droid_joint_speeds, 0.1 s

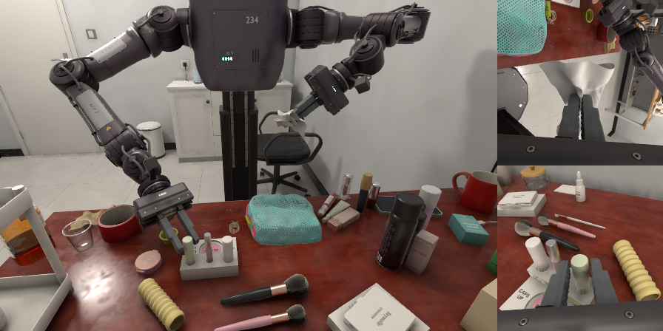R joints 42 58 -81 98 6 -8 -117, 585 -142 78, 74 52 -43, 58 -82 0, 23. L joints 100 82 -103 132 -45 29 -30, 366 117 259, 0 -77 -64, 0 -64 77, 3. Torso joints 711. Base. Camera 960 -52 428, -89 8 -45, 9 100 -1

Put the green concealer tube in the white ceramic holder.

[0.00, 0.00, 0.00, -0.01, -0.01, 0.00, 0.00, 0.70, 0.00, -0.01, 0.00, -0.01, 0.00, 0.00, 0.00, 0.95, 0.000, 0.000, 0.000, 0.00]
